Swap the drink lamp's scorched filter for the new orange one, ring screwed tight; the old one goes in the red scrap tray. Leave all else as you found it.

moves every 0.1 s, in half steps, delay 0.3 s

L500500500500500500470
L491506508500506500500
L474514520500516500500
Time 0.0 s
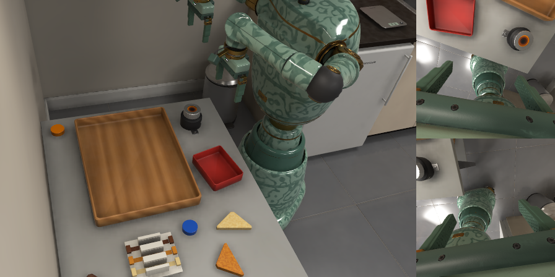C544 R516700592500600500454500589110e500665660 L540702515500600500453500588110e592653465

R501498502 L455526533500530500500
L438538548500542500500
L429550553501548502500
L429560553499548503500
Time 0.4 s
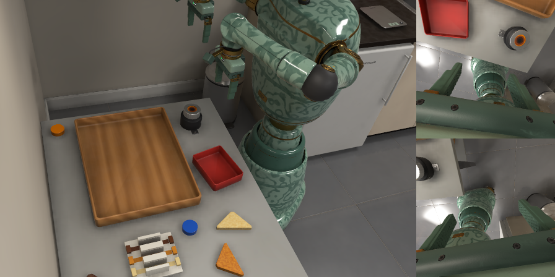C544 R516700592500600500454500589110e500665660 L537704517501600500458500591080e589653467

L438572545499548503500
L453580534501548502500
L471576522501544502500
L486564512501534502500e484512516
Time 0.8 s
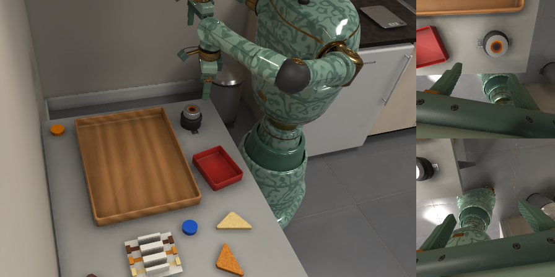C544 R516700592500600500454500589110e500665660 L521717529501600500495500600080e575657477

L496538505501520502500e495480515
hold
L502500499
hold
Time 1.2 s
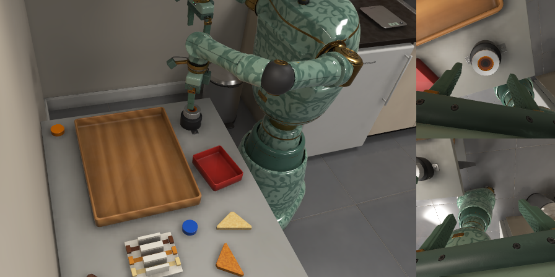C544 R516700592501600500454500589110e500665660 L515732533501600500523500597080e567664483

hold
hold
hold
L503498501
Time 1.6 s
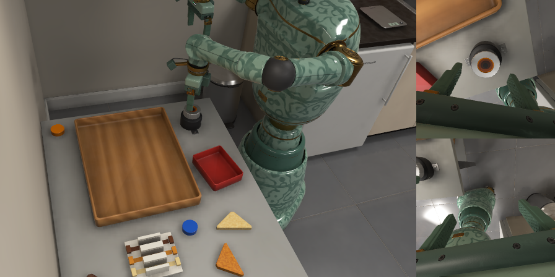C544 R516700592501600500454500589110e500665660 L515732532500600500525500597080e567661484

hold
L501498502
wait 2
L500514500
L500532500
L500544500
L500548500
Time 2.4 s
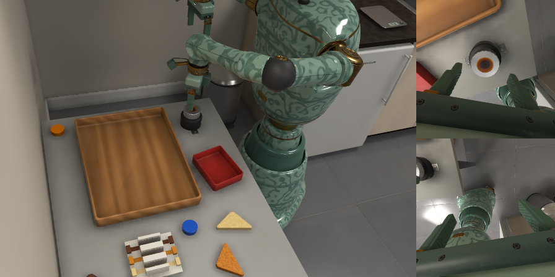C544 R516700592501600500454500589110e500665660 L515733533500600500525500597080e567661484

L500538500
L500526500
L500514500
hold
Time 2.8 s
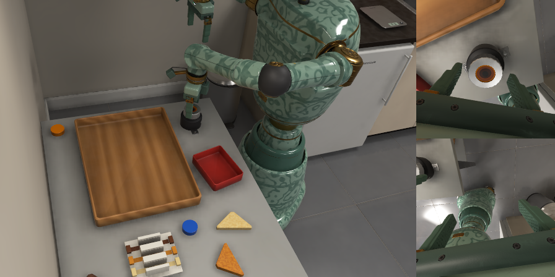C544 R516700592501600500454500589110e500665660 L515741533500600500525500597080e566666485

hold
hold
L503498501500500500469
hold
hold
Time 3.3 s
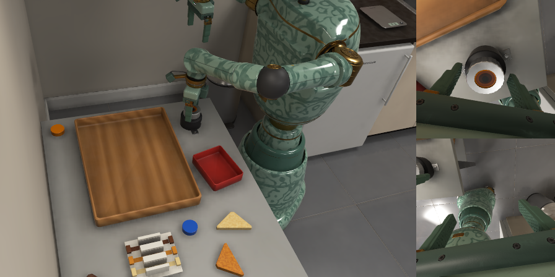C544 R516700592501600500454500589110e500665660 L515745533500600500525500597080e565668485

hold
L500498500500482500500
L500498500500448500500
L500498500500416500500
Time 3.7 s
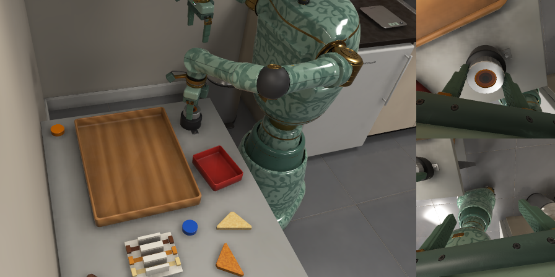C544 R516700592501600500454500589110e500665660 L515745532500600500525500597058e565668485

L500498500500396500500
L500498500500384500500
L500498500500382500500
L500498500500382500500
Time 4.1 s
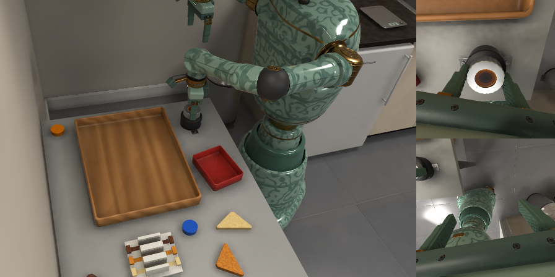C544 R516700592501600500454500589110e500665660 L515745532500600500490500600058e565669484

L500498500502382499500e501522495
L500498500502382499500
L502498499500380500500
L502496499500382500500
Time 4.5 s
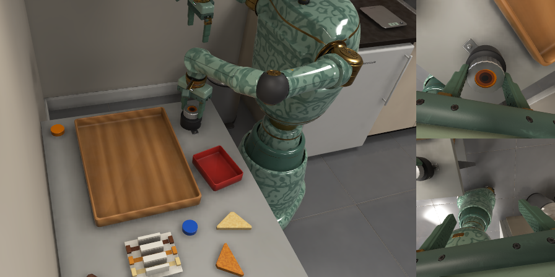C544 R516700592501600500454500589110e500665660 L515745532500600500417500556058e565672483

L502496499500380500500
L502496499502380499500e502528496
L502496499502382499500
L502496499502382499500
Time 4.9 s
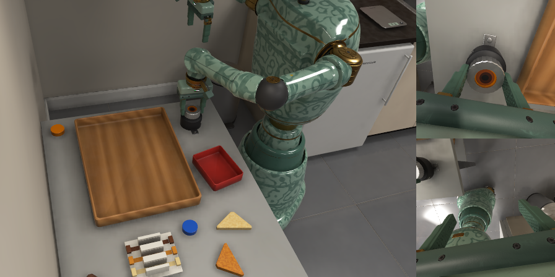C544 R515700592501600500454500589110e500665660 L515745532500600500408500460058e566677482

L502496499502380499500
L500496500502380499500
L500496500503382501500
L500496500503382501500
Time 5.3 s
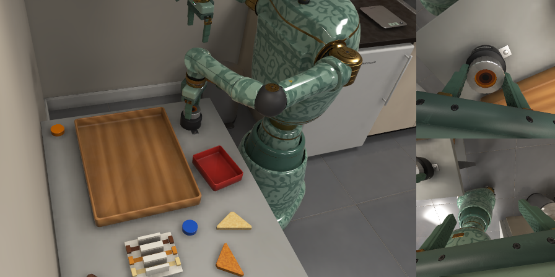C544 R515700592501600500454500589110e500665660 L515745533500600499474499404058e566682482

L500496500503380501500e504534500
L500496500503380501500
L500496500503382501500
L500494500501382502500
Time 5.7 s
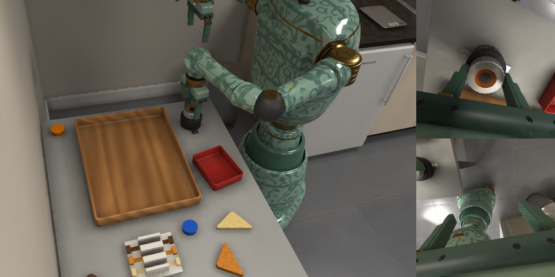C544 R516700592501600500454500589110e500665660 L515745533500600499559499419058e567687482

L500494500501382502500
L500494500501382502500e502518503
L500494500501382502500e500506500
L500494500501382502500
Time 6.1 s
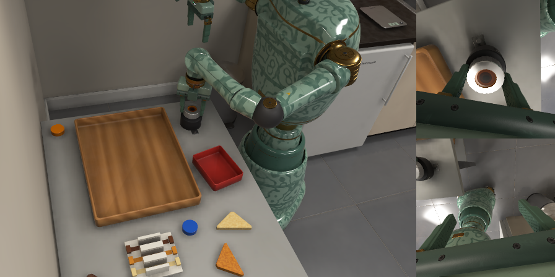C544 R515700592501600500454500589110e500665660 L515745533501600500600499496058e567694483

L499494498501384502500
L499494498501390502500
L497494499501404502500
R502500499 L497494499501432502500e503530512
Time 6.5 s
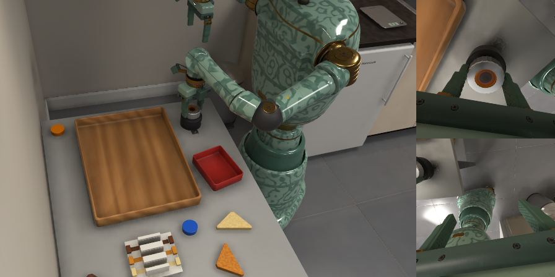C544 R516700592501600500454500589110e500665660 L515745533501600500574500567058e568698483

L497494499501468502500
hold
hold
L499494498501502502515
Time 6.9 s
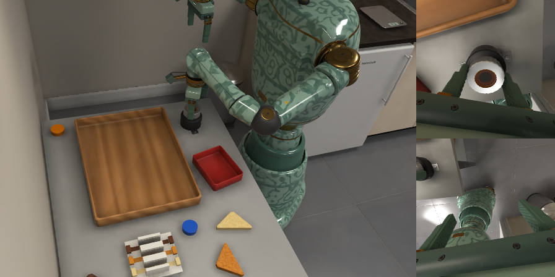C544 R516700592501600500454500589110e500665660 L516745533501600500513500599058e568704486

hold
hold
hold
L501500502500508500500
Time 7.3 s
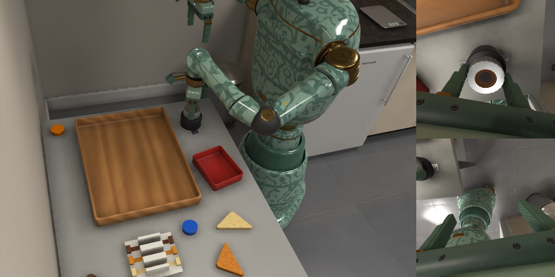C544 R516700592501600500454500589110e500665660 L515744532500600500509500600072e568705486

L501500502500536500500
L501500502500568500500
L503498501500596500500
L503498501498612501500e496458486
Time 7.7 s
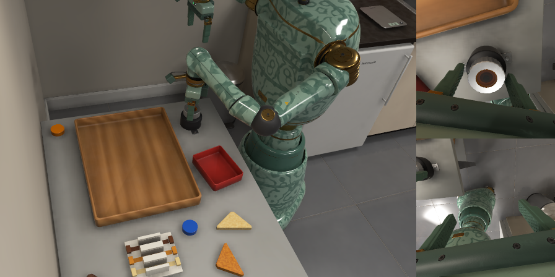C544 R516700592501600500454500589110e500666660 L515744532500600500512500599073e568705486

L501500502498618501500
L501500502500618500500
L503498501500618500500
L503498501500616500500
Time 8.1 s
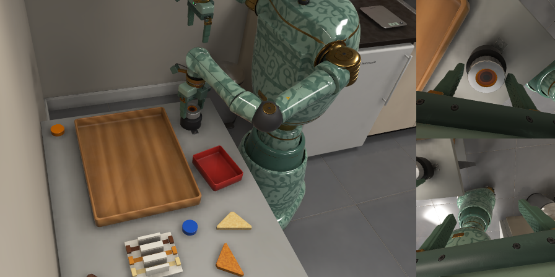C544 R516700592501600500454500589110e500666660 L515744532500600500578500563073e568698483

L503500501500618500500
L503500501498620501500
L501498502498618501500
L500498500500616500500
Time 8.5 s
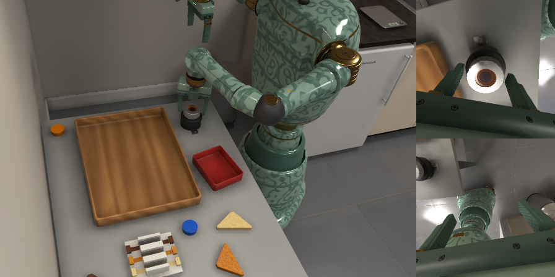C544 R516700592501600500454500589110e500665660 L515744533500600500598500479073e567691482

L500498500500616500500
L502500499500618500500
L503500501500618500500
L500498500500618500500
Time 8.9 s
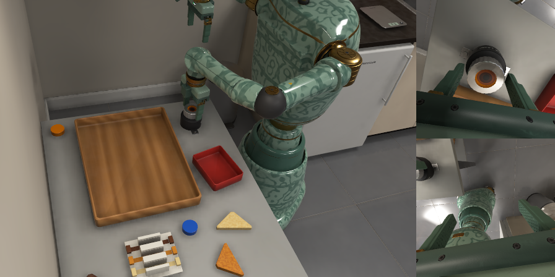C544 R516700592501600500454500589110e500665660 L515744533500600500545500411073e566684482

L500498500500618500500
L501498502501620502500
L501498502501620502500e499484503
L502500499500620500500
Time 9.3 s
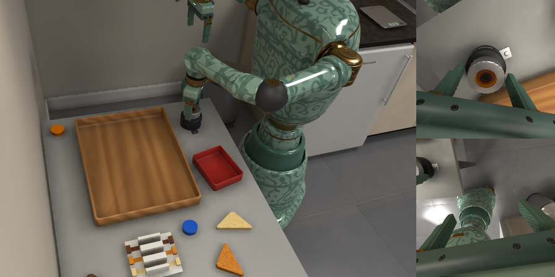C544 R516700592501600500454500589110e500665660 L515744533500600500459500409073e566678482

L500500500500618500500
L501500502500616500500
L500498500500618500500
L502498499500620500500
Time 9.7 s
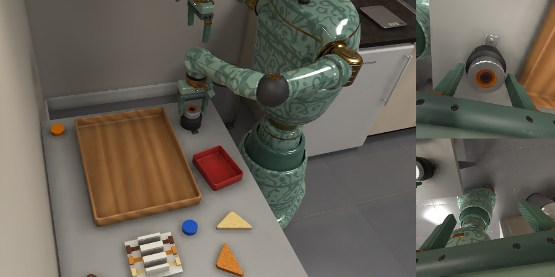C544 R516700592501600500454500589110e500665660 L515744532500600500403500475073e566674483

L502500499500618500500
L500498500500620500500
L500498500501618502500
L501498502501616502500
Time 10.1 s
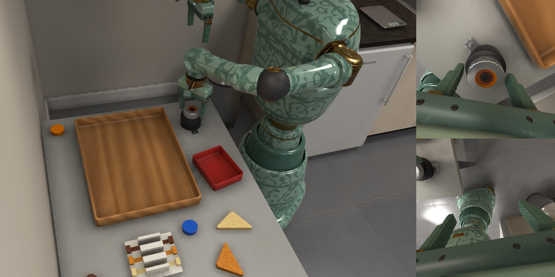C544 R516700592501600500454500589110e500665660 L515744532500600500420500560073e565670484

L503500501498604501500
L500500500498586501500
L500500500500550500500
hold
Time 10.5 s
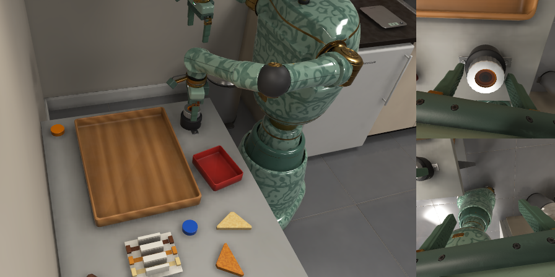C544 R516700592501600500454500589110e500665660 L515744532500600501484499599073e565667485

hold
hold
L500498500500500500476
hold
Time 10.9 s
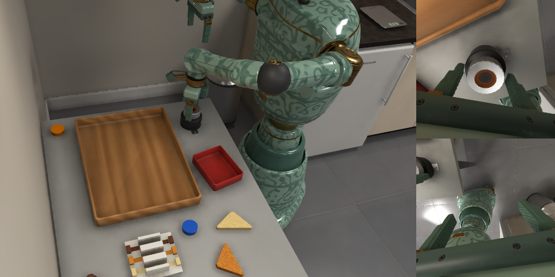C544 R516700592501600500454500589110e500665660 L515745532500600500526500597073e565666485

hold
hold
L503498501500480500500
L503498501500448500500
L503498501500416500500e500514496
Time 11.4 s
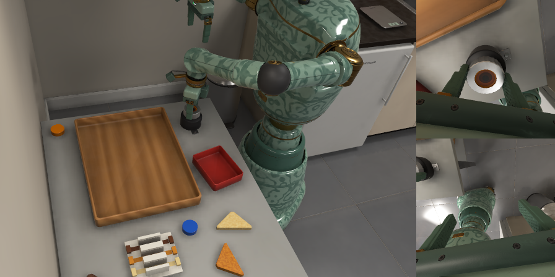C544 R516700592501600500454500589110e500665660 L515744532500600500526500597058e565666486

L503498501500396500500
L503498501500386500500
L503498501500382500500
L503498501502382499500
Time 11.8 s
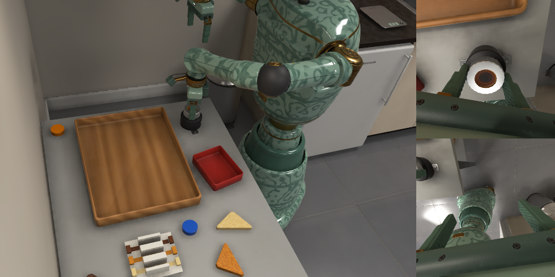C544 R515700592501600500454500589110e500665660 L515744532500600500489500599058e565667485

L503498501502382499500
L501498502502380499500
L501498502502382499500
L501498502502382499500
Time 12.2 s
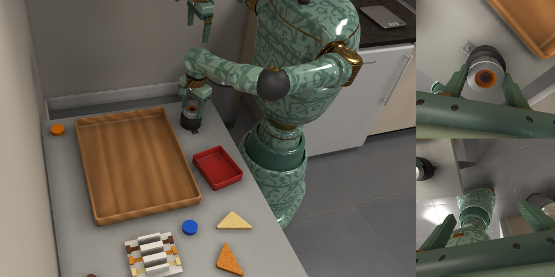C544 R515700592501600500454500589110e500665660 L515744532500600500424500565058e565670484

L501498502502380499500e501524495
L501498502502380499500
L501498502502380499500
L501498502502382499500
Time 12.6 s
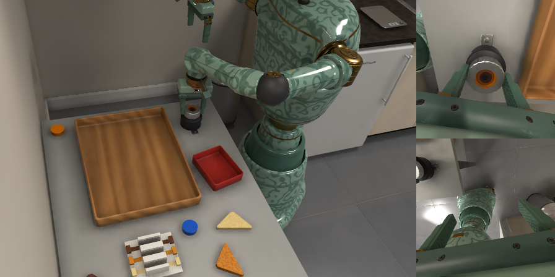C544 R516700592501600500454500589110e500665660 L515744532500600500404500471058e566673483

L501498502502382499500
L501498502502382499500
L501498502502382499500e504530495
L501498502503382501500
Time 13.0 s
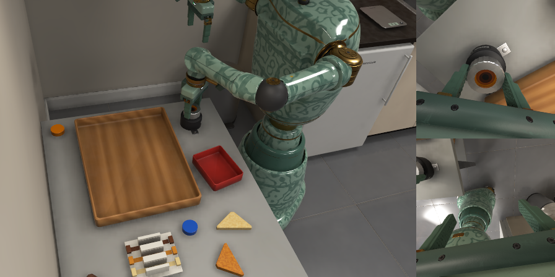C544 R516700592501600500454500589110e500665660 L515744532500600499454499411058e566678482

L501498502503380501500
L501498502503382501500
L501496502503382501500
L501496502503382501500
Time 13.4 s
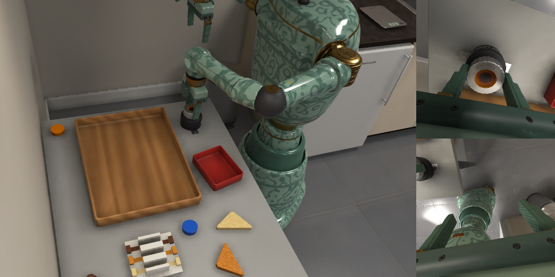C544 R516700592501600500454500589110e500666660 L515744533500600499540499408058e566684482

L501496502501380502500
L501496502501380502500
L501496502501382502500e506536503
L503496501501380502500
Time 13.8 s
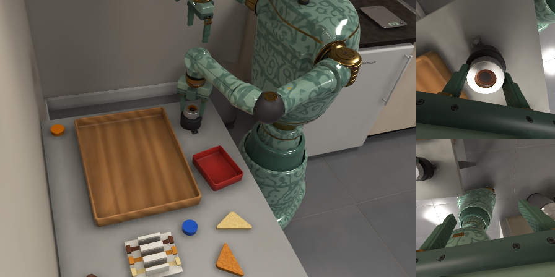C544 R515700592501600500454500589110e500666660 L515744533501600500599499484058e567689482

L503496501501380502500
L503496501501390502500
L501496502501404502500e504536511
L501496502502432499500e505542516
